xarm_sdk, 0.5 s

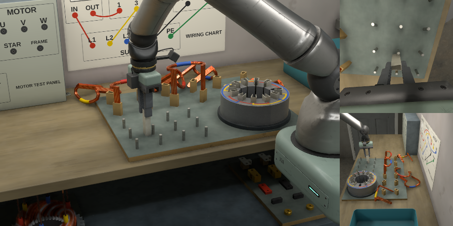R 365 -378 890, 0 0 -100, -18 98 0, 22. Base. Camera 739 982 1532, -28 -86 -42, -95 32 -2
arm.set_servo_cartesian([365.3, -378.0, 889.6, -179.8, -0.1, -169.8])
arm.set_gripper_position(171)
base.move(0.0, 0.0, 0.0)

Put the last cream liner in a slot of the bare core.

arm.set_servo_cartesian([364.2, -378.2, 921.3, -179.9, -0.1, -169.3])
arm.set_gripper_position(155)
